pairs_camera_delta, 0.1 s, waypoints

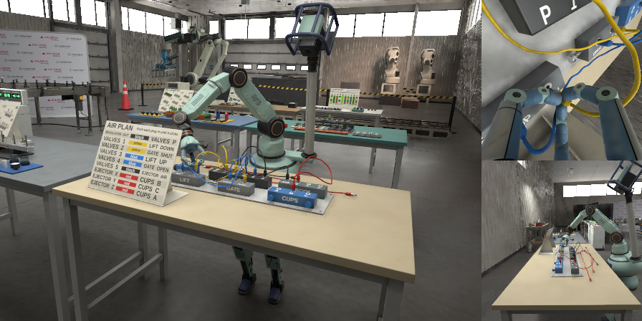R -198 28 1529, 33 86 -40, 9 -45 -89, 8, tips 0 -9 129, 13 1 133, -13 7 134. Base. Camera 510, 3 -97 -25

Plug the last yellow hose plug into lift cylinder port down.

position x=+0 y=+0 z=+0 rotation rx=+0.0 ry=+0.0 rz=+0.0 grip=-8 thumb thumb_x=+0 thumb_y=+1 thumb_z=+0 index index_x=-10 index_y=+0 index_z=-6 middle middle_x=+9 middle_y=-5 middle_z=-6 | base forward=+0 left=+0 turn_left=+0.0
